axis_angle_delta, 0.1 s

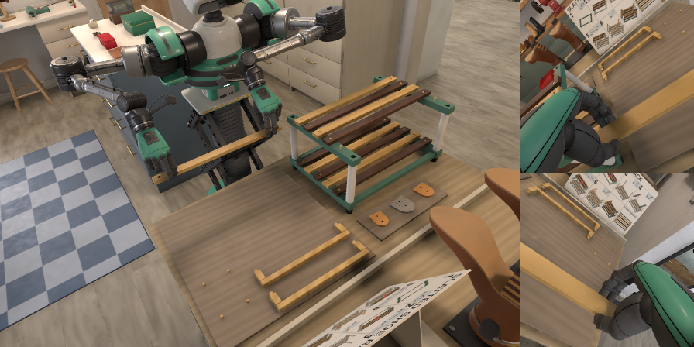R 407 -385 207, 3 0 -100, 100 -3 3, 23, tips 15 27 125, 24 65 125, 7 65 126, -10 41 57, -21 41 52. L 416 -49 208, 2 0 -100, -100 2 -2, 23, tips 15 -28 124, 24 -66 125, 7 -66 125, -10 -42 56, -22 -41 51. Base. Camera 1251 -522 839, -68 35 -65, 53 84 -11

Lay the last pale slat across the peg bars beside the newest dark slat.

right position: 0.9 1.5 4.6; rotation: 0.94 0.28 0.18 0.1; gripper: 0.8; thumb: 0.2 1.9 -0.6; index: -0.1 -1.0 -0.3; middle: -0.1 -0.9 -0.3; ring: 0.0 0.0 0.0; little: 0.1 0.0 0.0
left position: 0.8 1.5 4.7; rotation: -0.06 1.00 0.02 0.4; gripper: 0.8; thumb: 0.1 -1.6 -0.5; index: -0.1 0.9 -0.2; middle: 0.0 0.8 -0.3; ring: -0.1 -0.1 0.0; little: 0.0 0.0 0.0
base: 0.0 0.0 0.0
